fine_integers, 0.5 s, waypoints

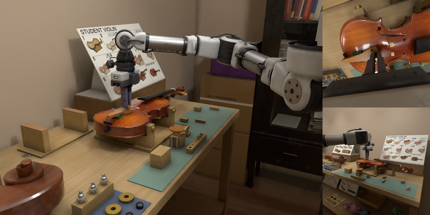R 804 -129 134, 0 3 -100, -14 -99 -3, 8. Base. Camera 336 758 464, 33 -88 -33, -94 -35 0
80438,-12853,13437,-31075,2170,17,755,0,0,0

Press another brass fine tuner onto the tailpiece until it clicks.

80450,-12843,13709,-31240,2183,171,0,-5,41,1
